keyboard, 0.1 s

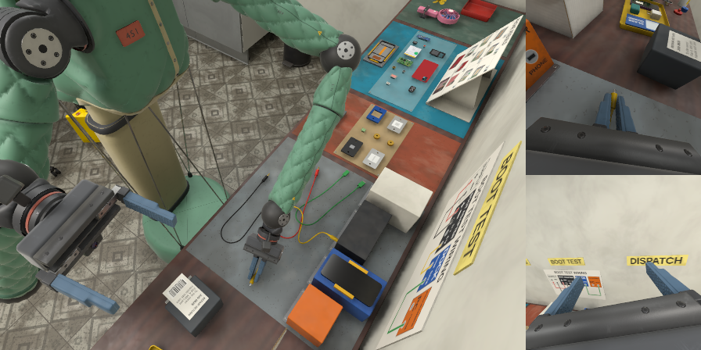R -153 388 141, 92 8 -39, -38 -11 -92, 110. L -36 1023 309, -32 64 -70, -91 0 42, 10. Base. Camera 1058, -1 83 56, 100 1 0

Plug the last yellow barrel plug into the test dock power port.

R> w1 L> d10 r12 w6 k1 q4 x10 B 0 0 -0.1
